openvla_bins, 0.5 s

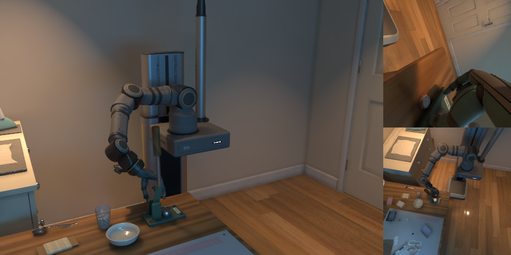R -124 246 1251, 22 97 -11, 87 -14 46, 29, tips 12 11 104, 13 68 105, 5 37 62. Camera 636, 0 -96 -28

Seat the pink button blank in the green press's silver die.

128 134 130 127 128 128 90 128 128 128 128 128 128 128 128 128
